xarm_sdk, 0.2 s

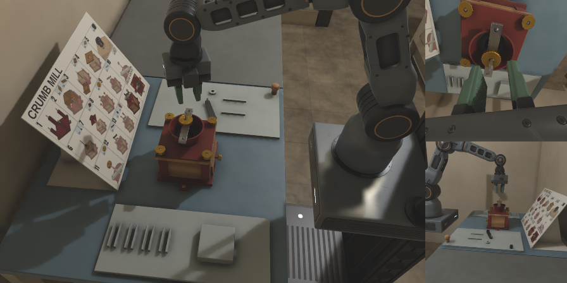R 519 28 243, 0 0 -100, -93 -37 0, 30. Base. Camera 399 614 782, 7 -64 -77, -99 -12 2
arm.set_servo_cartesian([518.7, 27.5, 243.2, 179.9, 0.0, -68.3])
arm.set_gripper_position(269)
base.move(0.0, 0.0, 0.0)

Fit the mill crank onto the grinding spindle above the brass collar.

arm.set_servo_cartesian([513.9, 12.5, 231.0, 179.9, 0.0, -49.2])
arm.set_gripper_position(247)
